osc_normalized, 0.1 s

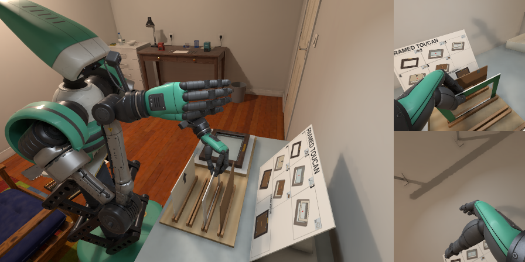R 508 -250 1288, 83 54 -12, 55 -76 35, 96, tips 15 -12 123, 21 106 124, 4 106 125, -13 107 122, -28 104 102. L 533 -160 935, -7 -46 -89, -88 44 -16, 0, tips 16 -39 124, 22 -51 126, 4 -50 123, -13 -48 122, -28 -50 109. Base. Camera 492 -681 1463, -3 83 -56, 100 0 -4

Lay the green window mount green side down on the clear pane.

[0.000, 0.000, 0.000, 0.000, 0.000, 0.000, -1.00, 0.000, 0.000, 0.000, 0.000, 0.000, 0.000, 0.000, 0.000, 0.000, 0.000, 0.000, 0.000, 0.000, 0.000, 0.000, 0.001, 0.001, 0.076, 0.000, 0.000, 0.000, 1.00, 0.000, 0.000, 0.000, -0.004, 0.008, -0.004, 0.000, 0.000, 0.000, 0.012, 0.034, -0.018, 0.000, 0.000, 0.000, 0.000, 0.000, 0.000]
